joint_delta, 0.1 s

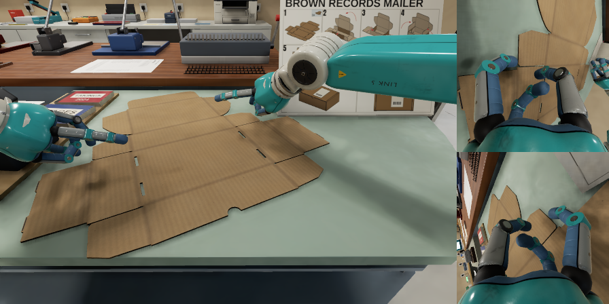R joints 59 20 -57 60 -140 37 46, 675 -46 779, 65 39 -65, -71 0 -70, 0, tips 0 -12 120, 40 0 123, 0 -17 87, -96 0 108. L joints 37 69 -59 115 -139 36 63, 482 265 778, 57 -37 -73, 79 2 61, 0, tips 0 12 119, 40 0 123, 0 17 87, -97 0 107. Torso joints 394. Base. Head 1 35. Camera 165 2 1002, 81 2 -58, 3 -100 0

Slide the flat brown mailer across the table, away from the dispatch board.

R492486498477487483504500t500499501i500500500m500500500r500500499 L488486497481485489497501t500501501i500500500m500500501r501500500 B500500500
